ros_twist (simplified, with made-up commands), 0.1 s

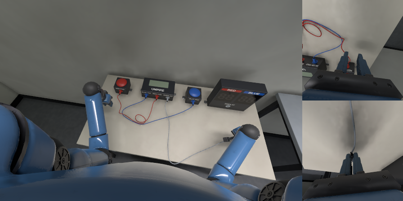R 403 -468 55, 17 -28 -95, 86 52 0, 10. L 462 349 143, 21 0 -98, 1 100 0, 28. Base. Camera 97 12 869, 51 9 -85, 17 -99 0

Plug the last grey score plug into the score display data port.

right_twist: {linear: {x: 0.156, y: 0.023, z: 0.028}, angular: {x: -0.02, y: -0.01, z: 0.99}}
right_gripper: {position: 0.000}
left_twist: {linear: {x: 0.000, y: 0.000, z: 0.000}, angular: {x: 0.00, y: 0.00, z: 0.00}}
left_gripper: {position: 0.028}
cmd_vel: {linear: {x: 0.000, y: 0.000}, angular: {z: 0.00}}
